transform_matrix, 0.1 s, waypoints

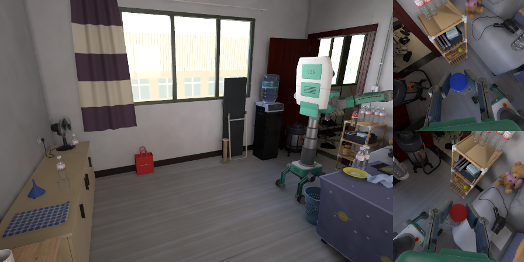R 495 -149 1102, 55 36 -75, 54 -84 0, 27. L 466 174 1102, 61 -23 -76, -35 -94 0, 27. Base. Camera -2192 -1857 1621, 33 90 -29, 94 -35 -1
right matrix: 0.634 0.542 0.551 0.495 0.407 -0.840 0.358 -0.149 0.658 -0.003 -0.753 1.102; gripper: 0.027
left matrix: 0.707 -0.351 0.614 0.466 -0.266 -0.936 -0.229 0.174 0.655 -0.002 -0.755 1.102; gripper: 0.027
base: 0.000 0.000 0.000

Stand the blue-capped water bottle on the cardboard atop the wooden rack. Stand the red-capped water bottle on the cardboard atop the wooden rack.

right matrix: 0.625 0.546 0.558 0.493 0.404 -0.838 0.367 -0.150 0.668 -0.004 -0.744 1.104; gripper: 0.018
left matrix: 0.697 -0.353 0.624 0.464 -0.267 -0.935 -0.231 0.174 0.665 -0.005 -0.747 1.103; gripper: 0.018
base: 0.023 -0.001 0.005
